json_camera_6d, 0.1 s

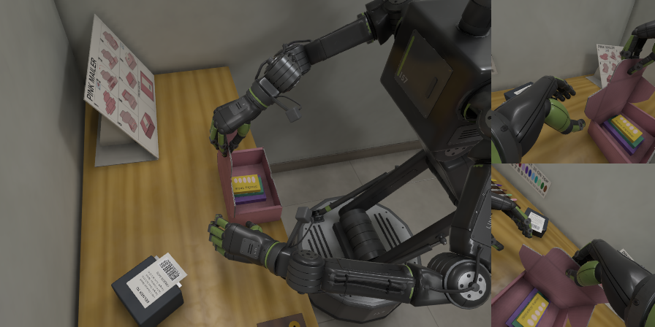R -45 -34 920, -20 67 72, -89 18 -41, 0, tips 17 41 124, 23 54 126, 4 51 124, -12 48 121, -28 49 109. L -26 136 883, -22 -17 96, 95 19 25, 57, tips 15 -11 124, 21 -83 126, 4 -83 126, -12 -84 122, -27 -85 109. Base. Camera 1680, 4 -64 -77
{"right": {"position": [-0.045, -0.034, 0.920], "rotation": [0.406, 0.724, -0.558, -0.892, 0.182, -0.414], "gripper": 0.000, "thumb": [0.017, 0.041, 0.124], "index": [0.023, 0.054, 0.126], "middle": [0.004, 0.051, 0.124], "ring": [-0.012, 0.048, 0.121], "little": [-0.028, 0.049, 0.109]}, "left": {"position": [-0.026, 0.136, 0.883], "rotation": [0.226, -0.967, -0.116, 0.950, 0.192, 0.247], "gripper": 0.057, "thumb": [0.015, -0.011, 0.124], "index": [0.021, -0.083, 0.126], "middle": [0.004, -0.083, 0.126], "ring": [-0.012, -0.084, 0.122], "little": [-0.027, -0.085, 0.109]}, "base": [0.000, 0.000, 0.000]}

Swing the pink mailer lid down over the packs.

{"right": {"position": [-0.047, -0.032, 0.922], "rotation": [0.408, 0.722, -0.559, -0.892, 0.186, -0.411], "gripper": 0.000, "thumb": [0.015, 0.067, 0.112], "index": [0.020, 0.035, 0.118], "middle": [0.005, 0.044, 0.121], "ring": [-0.012, 0.046, 0.120], "little": [-0.028, 0.049, 0.109]}, "left": {"position": [-0.070, 0.130, 0.884], "rotation": [0.303, -0.946, -0.112, 0.937, 0.274, 0.218], "gripper": 0.060, "thumb": [0.015, -0.010, 0.124], "index": [0.021, -0.084, 0.126], "middle": [0.004, -0.084, 0.126], "ring": [-0.012, -0.084, 0.122], "little": [-0.028, -0.087, 0.109]}, "base": [0.000, 0.000, 0.000]}
